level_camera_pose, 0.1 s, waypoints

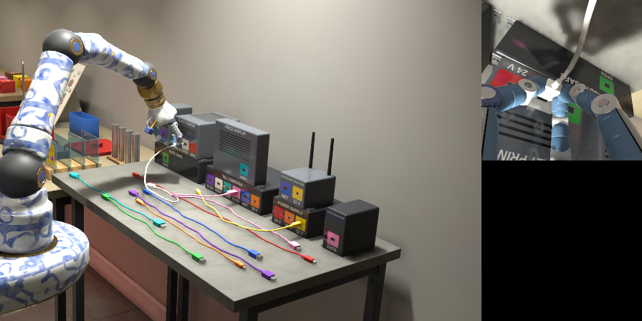R -177 533 1986, 33 88 35, -65 -6 76, 8, tips 0 -26 145, 3 1 146, -7 2 147. Base. Camera 653, 2 28 96, 100 -6 0
R456633746533588535435494576008t500500500i500500500m500500500 B500500500

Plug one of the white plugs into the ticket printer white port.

R456633747533588535435494576026t500523489i472484474m532484473
